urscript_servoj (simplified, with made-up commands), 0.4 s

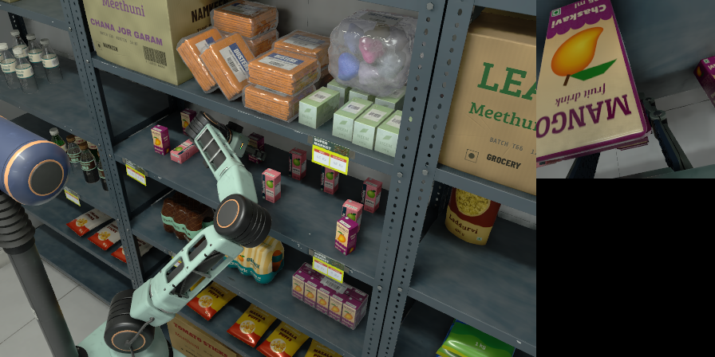R joints 49 48 103 103 90 -68 -111, 635 113 1178, 74 0 -67, 1 100 1, 41. Torso joints 318. Base. Camera -366 -681 2021, 65 48 -59, 59 -81 -1
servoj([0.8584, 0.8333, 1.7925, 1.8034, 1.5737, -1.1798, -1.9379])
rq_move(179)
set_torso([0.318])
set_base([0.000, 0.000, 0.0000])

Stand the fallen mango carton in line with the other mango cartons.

servoj([0.8523, 0.8330, 1.7896, 1.7986, 1.5832, -1.1861, -1.9479])
rq_move(182)
set_base([0.000, 0.000, 0.0001])
